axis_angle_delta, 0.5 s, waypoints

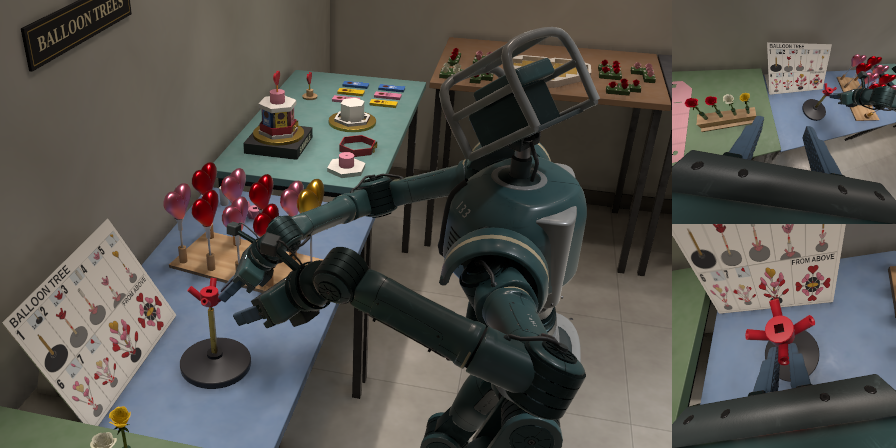R 615 43 210, 63 9 -77, 15 -99 0, 14. L 402 423 483, 72 -32 -62, -41 -91 0, 55. Base. Camera 49 1350 1217, 20 -84 -51, -97 -24 1

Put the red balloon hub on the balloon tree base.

right position: 0.1 0.0 -2.2; rotation: -0.73 -0.58 0.35 0.1; gripper: 0.9
base: 0.0 0.0 0.0
